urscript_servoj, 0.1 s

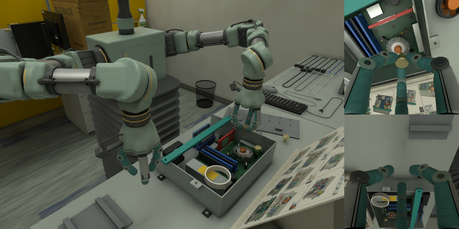R joints 115 51 -109 100 -109 106 42, 491 -303 187, 0 0 -100, -87 49 0, 32, tips 0 -24 147, 21 12 147, -21 12 147. L joints 103 25 -101 90 -111 102 132, 535 112 144, 1 0 -100, -18 98 0, 18, tips 0 18 146, 14 -8 146, -15 -8 146. Torso joints 310. Base. Camera 833 -525 587, -62 59 -51, 70 72 -2
servoj([2.0105, 0.8931, -1.9090, 1.7531, -1.8955, 1.8541, 0.7315]) # right
rq_move(197) # right
set_thumb([0.000, -0.024, 0.147]) # right
set_index([0.021, 0.012, 0.147]) # right
set_middle([-0.021, 0.012, 0.147]) # right
servoj([1.7962, 0.4425, -1.7592, 1.5701, -1.9328, 1.7805, 2.3007]) # left
rq_move(223) # left
set_thumb([0.000, 0.018, 0.146]) # left
set_index([0.014, -0.008, 0.146]) # left
set_middle([-0.015, -0.008, 0.146]) # left
set_torso([0.310])
set_base([0.000, 0.000, 0.0000])

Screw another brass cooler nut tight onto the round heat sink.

servoj([2.0113, 0.8928, -1.9088, 1.7523, -1.8951, 1.8550, 0.7306]) # right
servoj([1.7368, 0.3600, -1.7148, 1.6133, -1.9782, 1.7759, 2.7395]) # left
rq_move(249) # left
set_thumb([0.000, 0.004, 0.139]) # left
set_index([-0.004, 0.002, 0.135]) # left
set_middle([0.005, 0.002, 0.134]) # left
set_base([0.000, 0.000, -0.0001])
